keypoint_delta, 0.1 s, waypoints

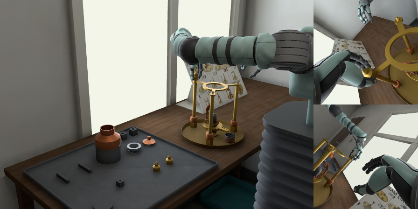R 424 456 1604, -67 71 -21, -72 -70 -7, 44, tips 12 11 105, 20 68 106, 6 67 105. L 171 448 1505, -1 100 -1, -63 -1 -78, 25, tips 14 -20 105, 20 -58 105, 5 -58 106. Base. Camera 698, 0 36 93, 100 0 0

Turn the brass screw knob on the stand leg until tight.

R500500501t500500500i500500500 L499500499528500484476500517t500504500i500497500m500497500 B500499500
